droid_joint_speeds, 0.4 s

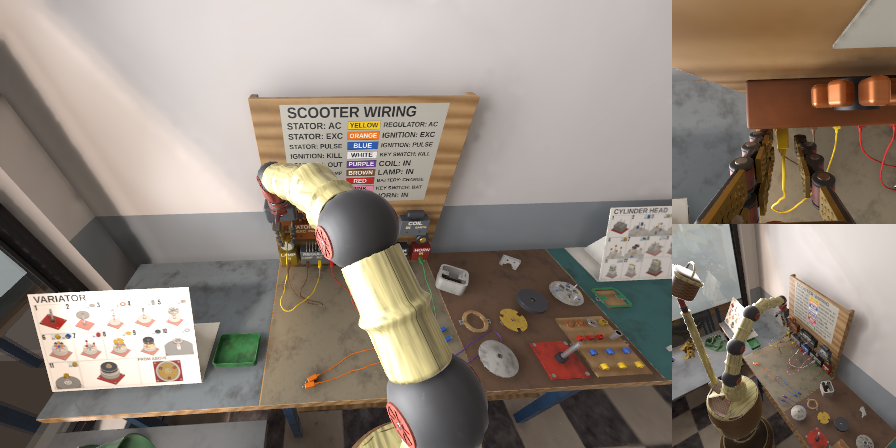R joints -14 25 19 69 -6 58 29, 742 154 234, 18 -5 -98, -21 -98 1, 23. Torso joints 212. Base. Camera 61 170 863, 73 -21 -65, -27 -96 0

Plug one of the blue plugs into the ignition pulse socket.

[-0.02, -0.07, 0.00, 0.05, 0.00, 0.01, 0.02, 0.82, 0.000, -0.001, 0.000, 0.002]
